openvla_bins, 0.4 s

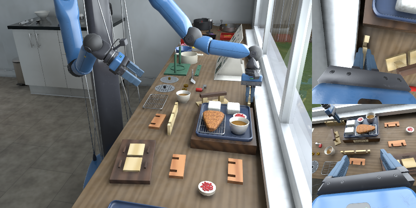R -71 -108 1188, 79 58 22, -7 44 -89, 94. L 460 -24 1442, -2 96 27, -96 -10 27, 11. Base. Camera 682, -3 -90 -44

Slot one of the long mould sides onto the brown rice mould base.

128 128 128 128 128 128 255 116 106 119 128 128 128 18 128 128 128
